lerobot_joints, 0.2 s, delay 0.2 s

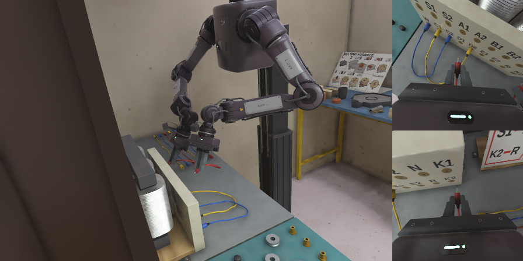R joints 44 10 -90 80 -33 -64 116, 451 71 919, 50 4 -87, 8 -100 0, 13. L joints -21 36 -29 119 37 -71 41, 382 274 972, 42 28 -87, 56 -83 0, 13. Torso joints 942. Base. Camera 587 1118 1485, -23 -90 -38, -95 29 -12
{"right_j1.pos": 43.7, "right_j2.pos": 10.4, "right_j3.pos": -89.6, "right_j4.pos": 80.4, "right_j5.pos": -32.9, "right_j6.pos": -64.1, "right_j7.pos": 116.2, "right_grip.pos": 12, "left_j1.pos": -20.8, "left_j2.pos": 36.2, "left_j3.pos": -29.1, "left_j4.pos": 119.4, "left_j5.pos": 37.0, "left_j6.pos": -71.1, "left_j7.pos": 40.9, "left_grip.pos": 12, "t1.pos": 942.4, "forward.pos": 0.0, "left.pos": 0.0, "turn_left.pos": 0.0}

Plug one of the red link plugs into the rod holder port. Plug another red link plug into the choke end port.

{"right_j1.pos": 45.1, "right_j2.pos": 5.6, "right_j3.pos": -94.8, "right_j4.pos": 70.0, "right_j5.pos": -26.1, "right_j6.pos": -56.1, "right_j7.pos": 111.7, "right_grip.pos": 0, "left_j1.pos": -27.2, "left_j2.pos": 29.9, "left_j3.pos": -16.7, "left_j4.pos": 118.9, "left_j5.pos": 24.8, "left_j6.pos": -66.2, "left_j7.pos": 38.6, "left_grip.pos": 0, "t1.pos": 942.4, "forward.pos": 0.0, "left.pos": 0.0, "turn_left.pos": 0.0}
